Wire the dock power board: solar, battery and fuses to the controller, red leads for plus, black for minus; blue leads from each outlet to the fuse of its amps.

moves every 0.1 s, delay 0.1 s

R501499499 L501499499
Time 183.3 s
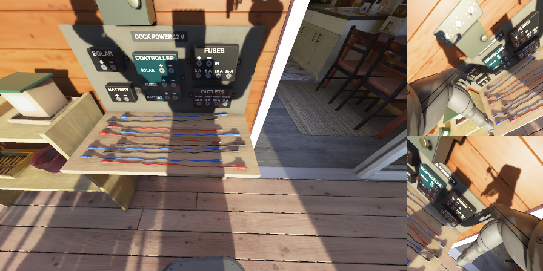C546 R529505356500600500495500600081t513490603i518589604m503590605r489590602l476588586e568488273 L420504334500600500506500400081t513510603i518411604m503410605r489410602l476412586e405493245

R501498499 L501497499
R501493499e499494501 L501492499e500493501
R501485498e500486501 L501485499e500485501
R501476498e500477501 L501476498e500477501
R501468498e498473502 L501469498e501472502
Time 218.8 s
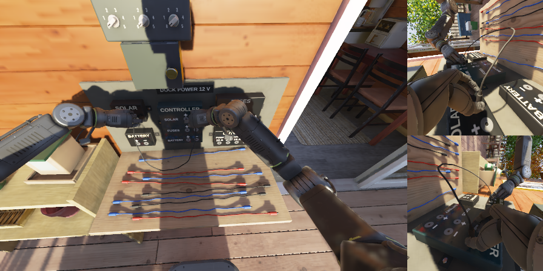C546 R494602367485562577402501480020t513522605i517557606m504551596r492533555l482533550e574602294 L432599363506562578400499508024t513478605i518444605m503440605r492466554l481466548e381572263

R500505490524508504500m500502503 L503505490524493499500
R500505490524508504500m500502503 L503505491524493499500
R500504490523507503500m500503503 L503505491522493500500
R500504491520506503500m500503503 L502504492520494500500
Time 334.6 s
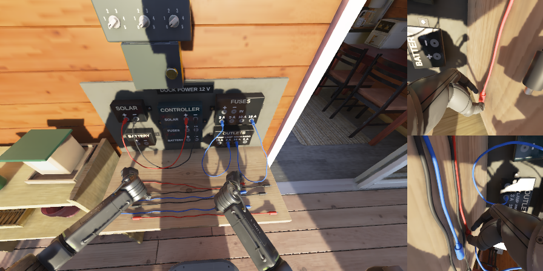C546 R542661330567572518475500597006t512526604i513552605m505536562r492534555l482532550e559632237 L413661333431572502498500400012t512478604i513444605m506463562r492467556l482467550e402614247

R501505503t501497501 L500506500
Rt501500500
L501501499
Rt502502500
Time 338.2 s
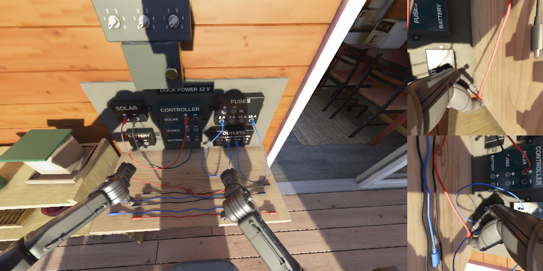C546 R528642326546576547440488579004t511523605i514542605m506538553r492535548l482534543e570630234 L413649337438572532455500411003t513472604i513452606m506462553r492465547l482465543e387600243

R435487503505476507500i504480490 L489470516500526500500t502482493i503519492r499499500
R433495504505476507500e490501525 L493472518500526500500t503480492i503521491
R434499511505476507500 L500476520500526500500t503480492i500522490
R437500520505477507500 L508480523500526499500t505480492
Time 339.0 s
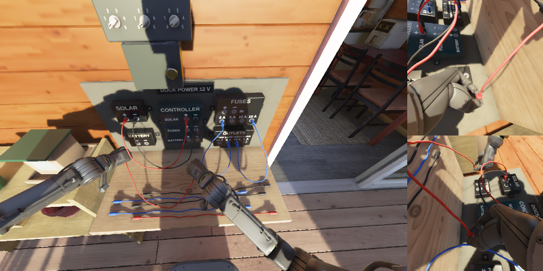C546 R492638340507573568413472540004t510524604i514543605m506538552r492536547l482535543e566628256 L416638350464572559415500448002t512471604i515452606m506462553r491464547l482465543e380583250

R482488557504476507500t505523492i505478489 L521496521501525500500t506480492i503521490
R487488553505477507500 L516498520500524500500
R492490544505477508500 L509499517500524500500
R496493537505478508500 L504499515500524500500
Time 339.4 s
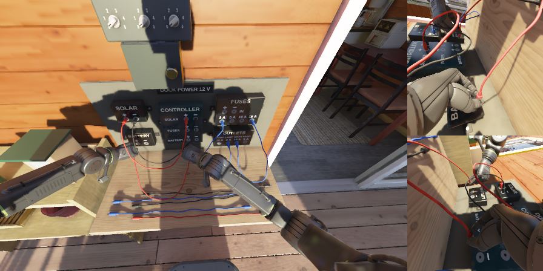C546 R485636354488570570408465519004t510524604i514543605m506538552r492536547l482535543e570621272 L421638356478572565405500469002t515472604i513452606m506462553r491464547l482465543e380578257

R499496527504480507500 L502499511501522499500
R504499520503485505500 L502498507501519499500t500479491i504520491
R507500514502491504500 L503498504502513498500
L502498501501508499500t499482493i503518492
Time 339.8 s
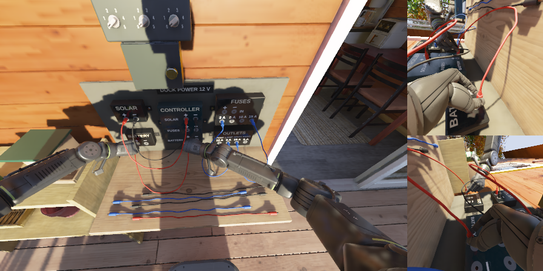C546 R483635361469566568409459498004t510524604i514543605m506538552r492536547l482535543e577606289 L422638360493573568401500490002t516472604i513452606m506462553r491464547l482465543e383579261

R506499504t504521493i504480490r500501499 Lt499488496i502512495m500500499r500499499
R503498501500499500500t504514496i503486494 Lt499490497i501510496
Rt503512497i502488495 Lt500491497
hold
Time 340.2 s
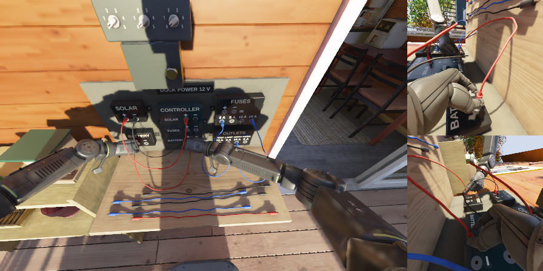C546 R484635363466565568410458495004t510524604i514543605m506538552r492536547l482535543e580600293 L422638360497572569400501495003t514472604i514451606m506462552r491464547l482465543e383581262

Rt503512497 Lt501490497
hold
R499498499 L502498502
R498496500 L503498504
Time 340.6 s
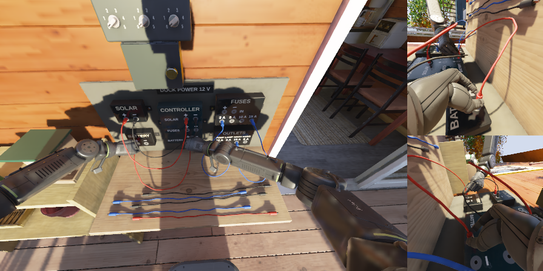C546 R484634363466565568409458495005t510523605i514543605m506538552r492536547l482535543e580599294 L422638360497572569400501495003t514472604i514452606m506462552r491464547l482465543e384581262

L503498505
R498497501
R499498501 L502498502
R500499502 L501498503
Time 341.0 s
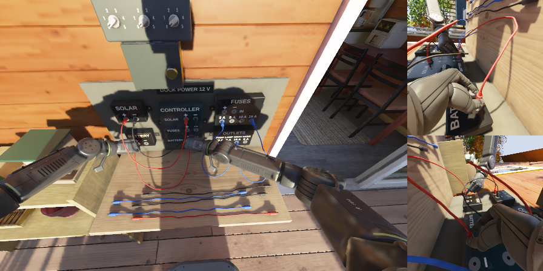C546 R483634364466565568409458495005t510523605i514543605m506538552r492536547l482535543e579599294 L423637362497572569400501495003t514472604i514452606m506462552r491464547l482465543e384581263

R500499503 L501499504
R501499504 L501499504
L501499503
hold
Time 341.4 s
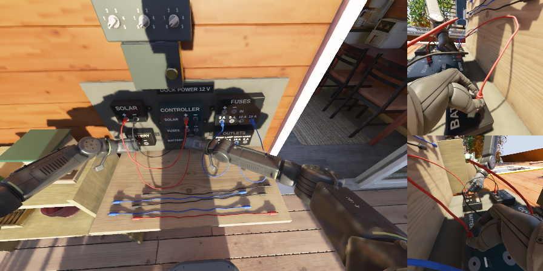C546 R483634365466565568409458495005t511523605i514543605m506538552r492536547l482535543e579598295 L423637363497572569400501495003t514472604i514452606m506462552r491464547l482465543e385582264

Rt503515496i503486494 Lt500487496i501512496m500500501
Rt503517495i503484493 Lt500485495i502514495
Rt503519494i503482492 Lt500484494i502516494
Rt503521494i504481491 Lt500482493i503519492
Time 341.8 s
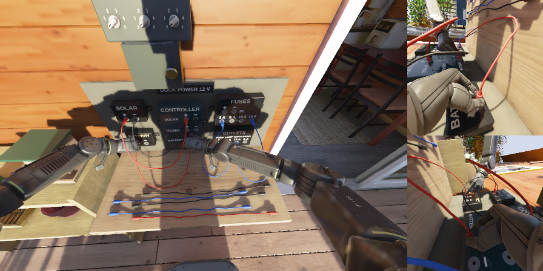C546 R483634365466565568409458495004t511523605i514542605m506538552r492536547l482535543e579597296 L423637363497572569400501495002t515472604i514452606m506462553r491464547l482465543e385582265

Rt504525491i505477488 Lt501478491i505523489
R499499501t505531487i506472483 L499500502501503500500t502473487i506528485
R498499502t505532486i506471482 L498500504501506500500i505529484
R498499504 L497500506501510500500t502473487
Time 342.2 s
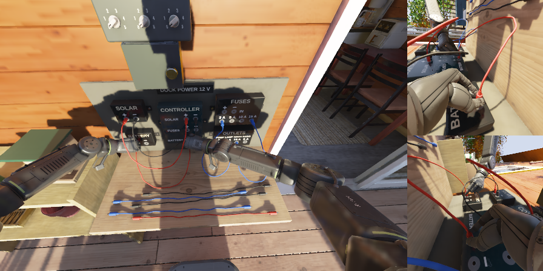C546 R483634365466565568409458495004t511523605i514541605m506538552r492536547l482535543e579597296 L423637363498572569400501496001t515471604i513452606m506462553r491464547l482465543e385582265

R498499505t505532486 L497499508500512500500t501473487
R499499506 L496499510500513500500
R499500507 L497500510500513500500
L497500509501510500500
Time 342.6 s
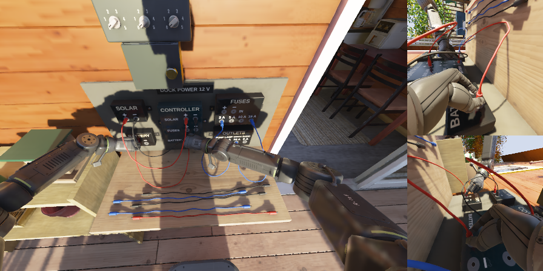C545 R483633367466565568409458495004t512523605i515541605m506538552r492536547l482535543e577596298 L422637366508572569401501510001t516470604i513452606m506462553r491464547l482465543e388585270

R499501506
L499500507t497475488
R500500505
hold
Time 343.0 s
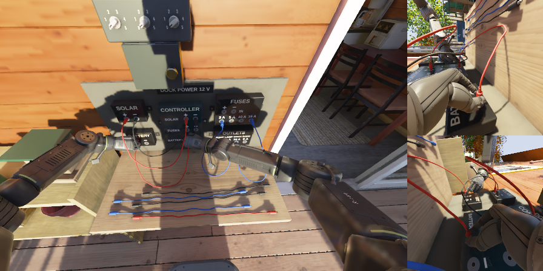C545 R482634368466565568409458495004t513523605i515542605m506538552r492536547l482535543e577595299 L422637366511572569401501516000t518469603i513451606m506462553r491464547l482465543e390585272

hold
R500500502 L500500503t496480491i505525488
R500500500t502526490i504479488m500500502r500499501l500500501 L501500500t498492498i502510497
R500499497t501512497i501497497m500499506r500498503l500499503 L502500498t500501500i500499500
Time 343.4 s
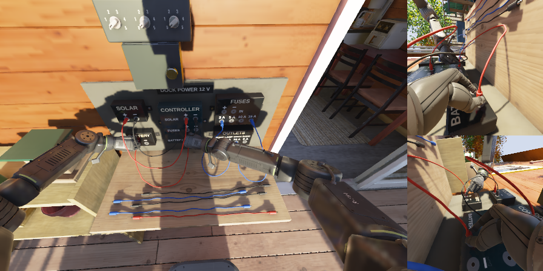C545 R482633367466565568409458496004t513523605i514542605m506538553r492536547l482535543e577596299 L422637366511572569401501516001t518470604i513451606m506462553r491464547l482465543e389585271

R501499496t500501499i498512500r500499505l501498506 L502500496t500501500e495495496
R501498495500500500500t500498500i498514500m500500505r500499504l500499503 L502499495t499502500i499499500e495494497
Ri498513500m500500505 Lt500502500i500499500e497497498
Rt499497500i499507500m500500502r500500502l500500501 Lt499505500i499495499m500500501r500500501l500500501
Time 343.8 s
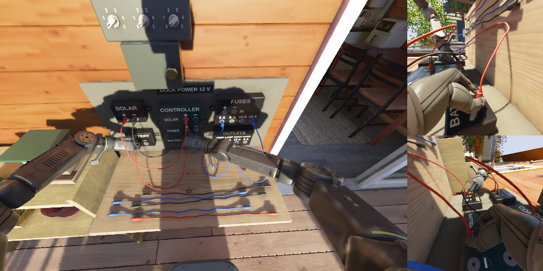C546 R483633365466565568409458496011t513523604i513556605m506537560r492534552l481533547e578597295 L422637364511572569401500515005t518472604i513448606m506462553r491464547l482465543e388584268

Rt500499500i500501500m499500502r500500502l501499502 Lt497507500i500493499m500501504r500501503l500502502
Lt496505500i500495499m500502506l501503503
Rm500500501r500500502 Lt496502501i500498500m499500504r500502505l500501503
Rl500500501 Lm499499503r500501503l500500502
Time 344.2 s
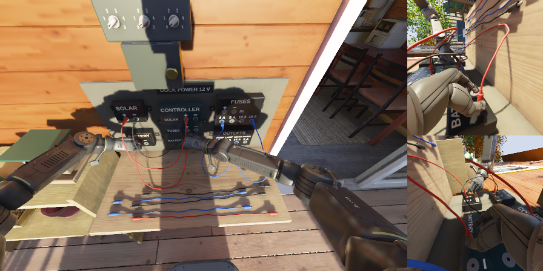C546 R483633365466565568409458496013t513522604i513557605m505537562r492534554l482532549e578598295 L422637363511572569401501515013t515478604i513443605m506463558r491465549l482467545e388584268

Li503501500m499503502
Rr500499501 Lt499500500m500500505l501501501
L501499499i503501500m500498507
Li503500500m500498507
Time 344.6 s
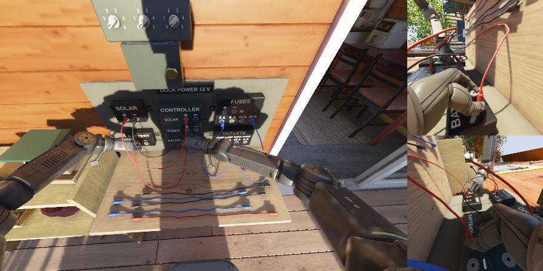C546 R483633365466565568409458496013t513522604i513557605m506537562r492534555l482532550e578598295 L422637363511572569401501515012t513478605i515443605m505464562r491466552l482467547e388584268

Li502500500m499498507
Lm499497507
Lm500496507
Lm500496507
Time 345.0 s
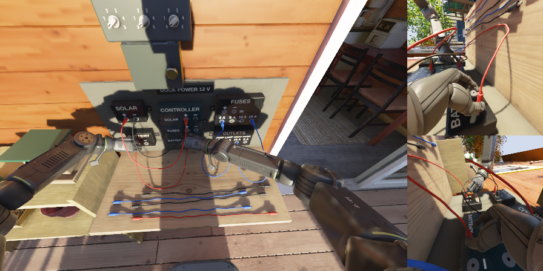C546 R483633365466565568409458496013t513522604i513557605m506537562r492533556l482532550e578598295 L422637363511572569401501515014t513478605i518444605m504460573r491466552l482468547e388584268

Lm500495507
Lm500495506
Lm500495506
Lm500497505
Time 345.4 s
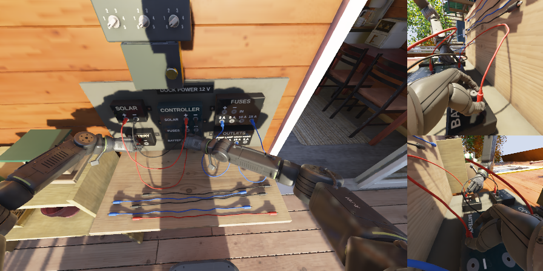C546 R483633365466565568409458496013t513522604i513557605m506537562r492533556l482532550e578598295 L422637363511572569401501515017t513478605i518444605m504455580r491466552l482468547e388584268

Lm500498504
Lm500499504
Lm500499504
Ri503500500m499496501 Lm500499503
Rm499500505 Lm500499503
Ri503500500m499502507 Lm500499503
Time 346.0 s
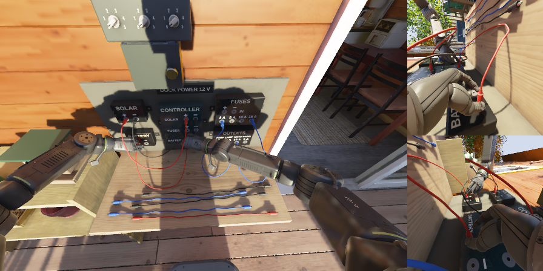C546 R483633365466565568409458496012t513522604i514557605m505536562r492533556l482532550e578598295 L422637363511572569401501515018t513478605i518444605m504452588r491466552l482468547e388584268

Ri502500500m500503507 Lm500499503
Ri502500500m500503507 Lm500499503
Rm500504507 Lm499499503
Rm500504507 Lm499499503
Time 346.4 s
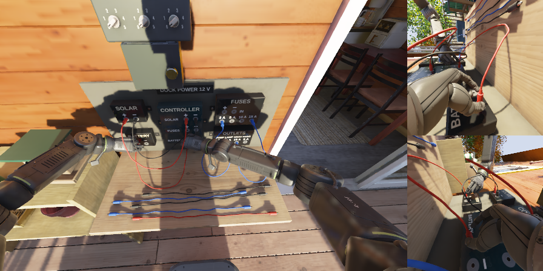C546 R483633365466565568409458496013t513522604i517557605m505538571r492533556l482532550e578598295 L422637363511572569401501515019t513478605i518444605m504450592r491466552l482468547e388584268

Rm500505507 Lm500498503
Rm499505507 Lm500498503
Rm500506506 Lm500498503
Rm500504505 Lm500498503
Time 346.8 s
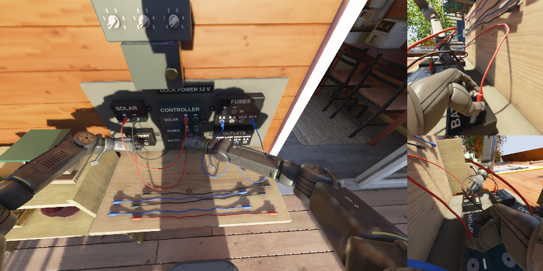C546 R483633365466565568409458496016t513522604i518557605m504543580r492533556l482532550e578598295 L422637363511572569401501515020t513478605i518444605m504448596r491466552l482468547e388584268

Rm500503504 Lm500498503
Rm500502504 Lm500498503
Rm500501504 Lm500498503
Rm500501503 Lm500498503
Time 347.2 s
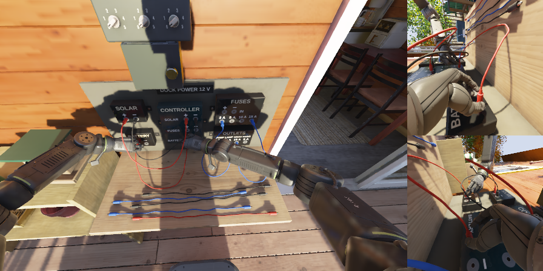C546 R483633365466565568409458496018t513522604i518557605m504548586r492533556l482532550e578598295 L422637363511572569401501515021t513478605i518444605m504445600r491466552l482468547e388584268

Rm500501504 Lm500497503
R500500498504502501500m500502504 L501500498503499500500m500496503
R499502496508504501500m500502504 L501501496508497500500
R499503495513506501500m500502504 L502502494514495500500
